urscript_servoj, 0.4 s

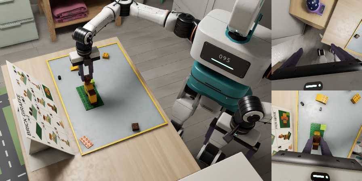R joints 97 80 -94 87 -89 93 126, 422 -528 137, 1 0 -100, -87 48 -1, 31. L joints 112 36 -90 89 -72 103 -125, 475 180 285, 0 0 -100, 0 -100 0, 128. Torso joints 326. Base. Camera 1082 162 1193, -54 -33 -77, -58 81 6
servoj([1.6982, 1.4039, -1.6420, 1.5234, -1.5556, 1.6203, 2.1962]) # right
rq_move(194) # right
servoj([1.9549, 0.6312, -1.5684, 1.5571, -1.2579, 1.7999, -2.1779]) # left
rq_move(0) # left
set_torso([0.326])
set_base([0.000, 0.000, 0.0000])

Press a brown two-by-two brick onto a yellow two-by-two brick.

servoj([1.6712, 1.4044, -1.6520, 1.5252, -1.5584, 1.5835, 2.1886]) # right
rq_move(216) # right
set_base([0.000, 0.000, -0.0002])
